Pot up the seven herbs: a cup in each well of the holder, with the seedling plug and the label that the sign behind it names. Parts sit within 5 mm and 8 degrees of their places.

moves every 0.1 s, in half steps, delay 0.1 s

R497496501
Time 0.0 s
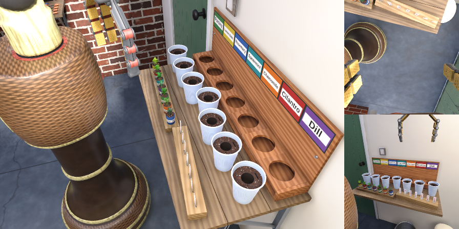C545 R475566358500600500550500414132e407451423

B499498500
B496494500
R496498500 B492487500
B488481500
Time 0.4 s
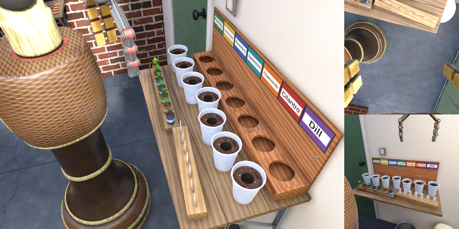C545 R475566356499600500550500414132e407452420

B485475500
B482470500
B479466500
B478463500
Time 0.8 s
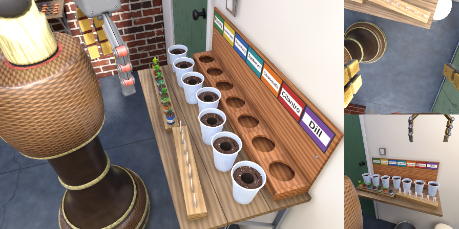C545 R474566340499600500550500414132e407452405

B477462500
B477462500
B477462500
B478464500
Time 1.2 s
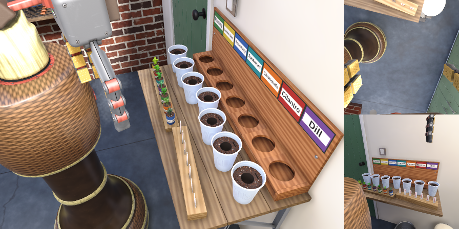C545 R474566322499600500550500414132e407451387

B480467500
B483472500
B486477500
B489483500
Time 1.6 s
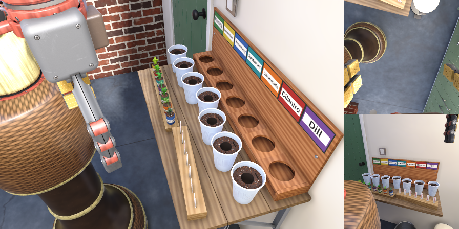C545 R474566307499600500550501414132e406451373

B493489500
hold
hold
hold
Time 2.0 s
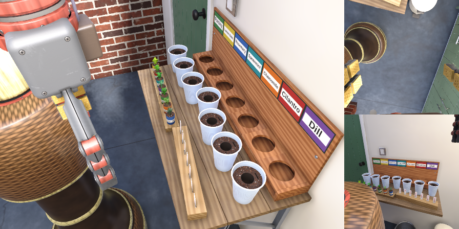C545 R474566304500600500550500414132e406451370

R503512514500494500460
R509530527500488500460
R515550547500480500460
R519560564500474500500
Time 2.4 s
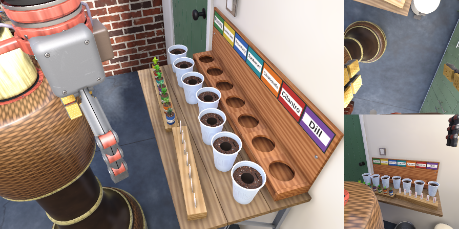C545 R476572310499600500557501418132e408452370

R520568577501472498500
R521570579501470498460
R521568575501470498460
R522570573501470498460
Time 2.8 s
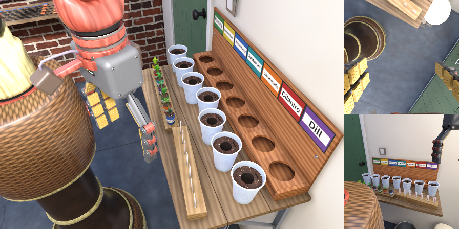C545 R482587326499600500574501432103e413454372

R521570575501470498460
R521570575501470498460
R521570575501470498460
R521570575501470498460
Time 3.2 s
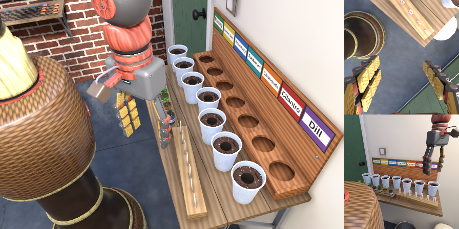C545 R487603341499600499587501450066e422459373

R520572577501472498460
R521570575501470498460
R523570576501470498468
R523570576501470498500
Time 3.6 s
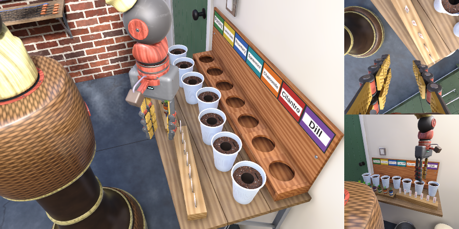C545 R492619357499600499595501470030e434465376

R521570575502470497500
R522570573502470497500
R524570574501470498500
R523570576501470498500
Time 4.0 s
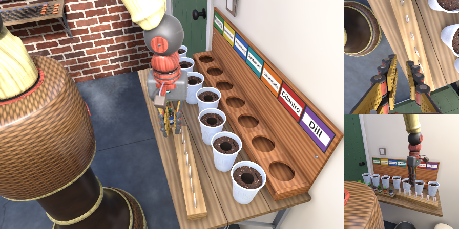C545 R497634373499600499600501492016e447475382

R522568573501472498500
R519562567501474498500
R514546552501480498500
R509530534502486497500
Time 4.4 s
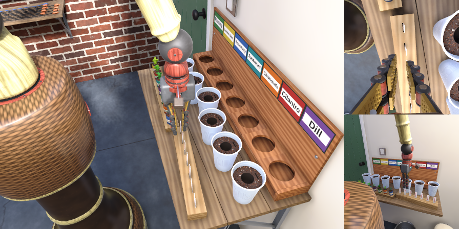C545 R502648387499600499599501511016e457485389

R504512517
R500502504
hold
hold
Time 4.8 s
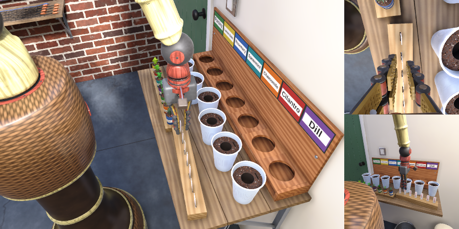C545 R503650389500600500599500514016e459486390

hold
hold
R496494500
hold
R496494500
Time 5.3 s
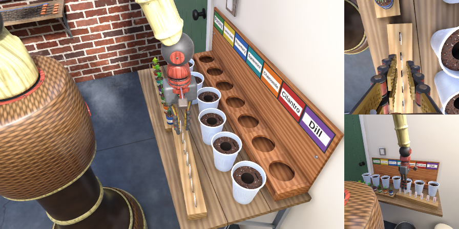C545 R503650389500600500599500513016e458486390

hold
hold
hold
R496514500
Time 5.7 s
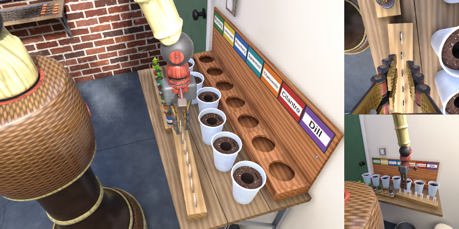C545 R503650389500600500599500513016e458486390

R494532498500502500500
R494538498
R498530499
R498514499
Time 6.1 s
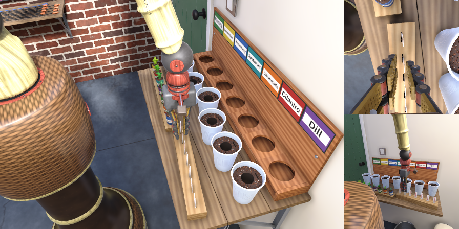C545 R503657388500600500599500512016e462491390

R497502501
hold
R494496501500500500484
hold
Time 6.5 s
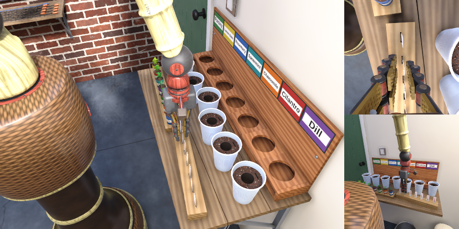C545 R502658388500600500599500512016e463492390

hold
hold
hold
hold
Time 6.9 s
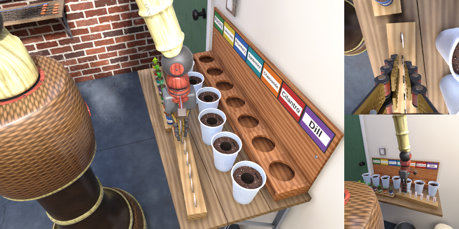C545 R502658388500600500599500512001e463492390

hold
hold
hold
hold
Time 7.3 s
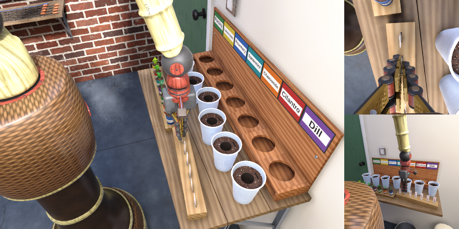C545 R503658388500600500599500513000e463492390

hold
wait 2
R496476500
R496450500
R498420499
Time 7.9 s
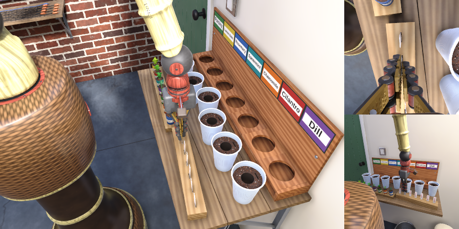C545 R502655388500600500599500512000e460488390

R502406497
R521412482
R540428466499498502500
R561446449499494502500
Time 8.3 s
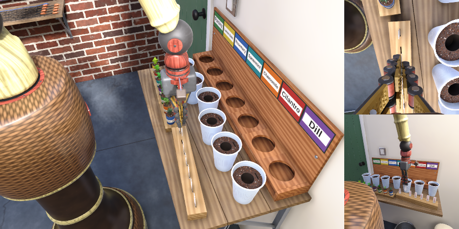C545 R505638386500600500599500513000e452478388

R573458437500494500500
R576466432500494500500
R576470430500494500500
R576480430498494499500
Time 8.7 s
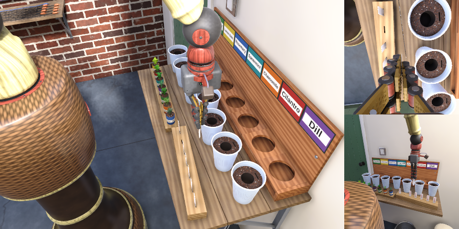C545 R521629372499600500599501517000e456480381

R577490431499494497500
R577496431499494497500
R577496431498494499500
R573500433497494498500
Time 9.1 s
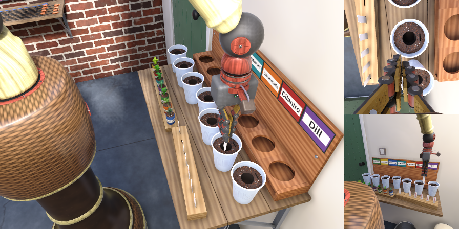C545 R538628357499600501598501521000e464489373

R569502440498494496500
R552502452499496497500
R534502469
R514500485498498499500
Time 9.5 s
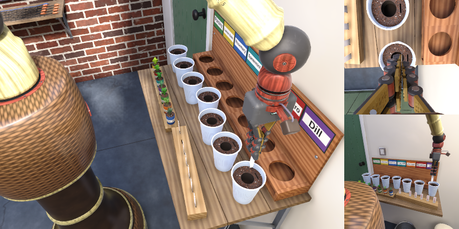C545 R551629345499600500597501525000e471497367

hold
hold
R496496502
hold
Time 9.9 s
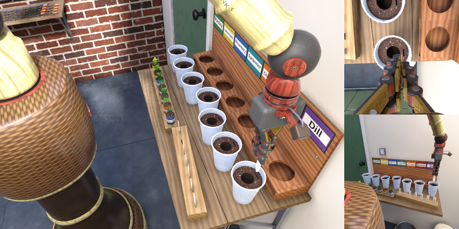C545 R552629344499600500597501526000e471498367

R500502500
R500506500501502498500
R499508502
R499506502500502500500
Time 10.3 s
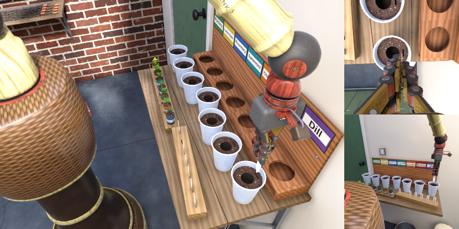C545 R553631344500600500597500525000e472499367

R498506503500502500500
R499508502
R497508501
R497508501
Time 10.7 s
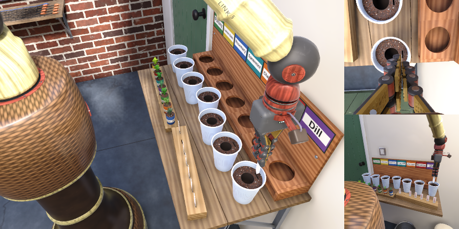C545 R553633344500600500597500524000e473501367

R497506501
R496508502
R494508501
R496496500
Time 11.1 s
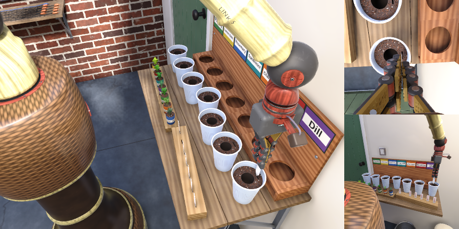C545 R554635344500600500597500524000e473502367

hold
hold
hold
hold
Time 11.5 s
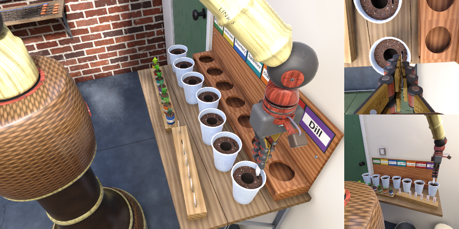C545 R554635344500600500597500524000e473502367

hold
hold
R496494500
hold
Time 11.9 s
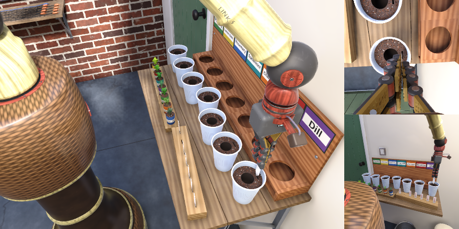C545 R553635344500600500597500524000e473501367

R497492501
hold
R499498502
R497504501
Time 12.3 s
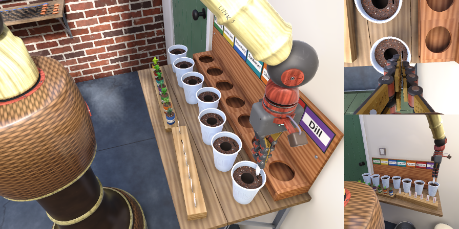C545 R553635344500600500597500524000e473501367

R497508501
R497510501
R494496501
hold
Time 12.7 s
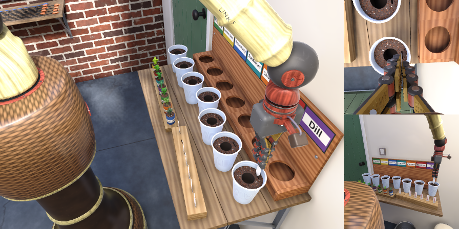C545 R554635344500600500597500524000e473502367

R497496501
hold
hold
hold
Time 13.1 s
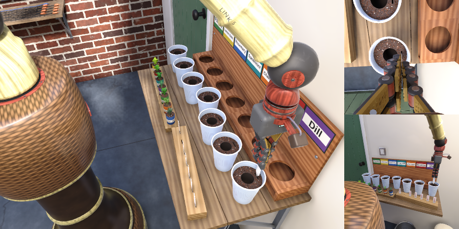C545 R554635344500600500597500524000e473502367

hold
R497494501
R497492501
R497492501
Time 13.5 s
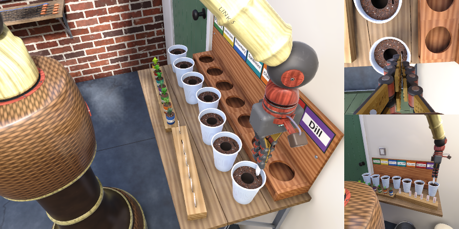C545 R554635344500600500597500524000e473501367

R497496501
R497502501
R497506501
R497508501
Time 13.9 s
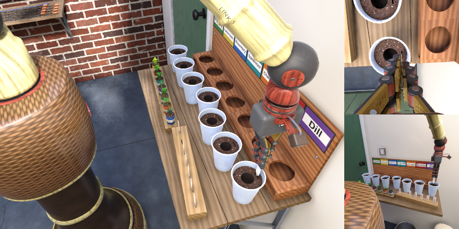C545 R554635344500600500597500524000e474502367

R496508502
R496508502
R494508501
R496508500
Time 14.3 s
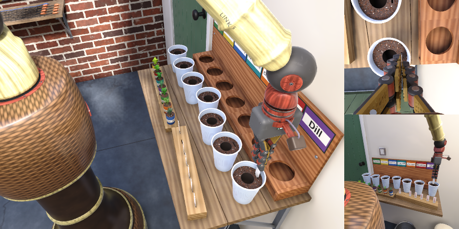C545 R554638344500600500597500524000e474504367

R497508501
R497508501
R497508501
R497506501
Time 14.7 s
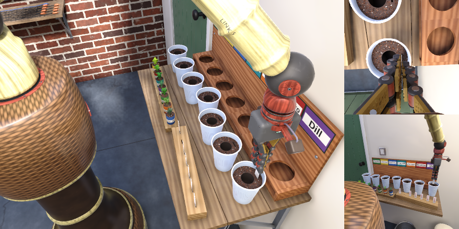C545 R554641344500600500597500524000e475505366

R497506501
R497508501
R497508501
R497508501500500500510
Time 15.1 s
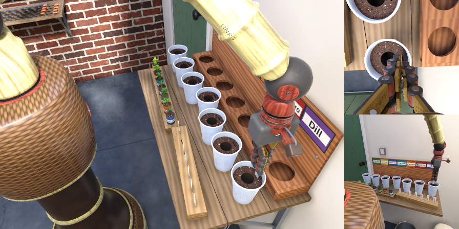C545 R554643344500600500597500524000e476507366

hold
hold
hold
hold
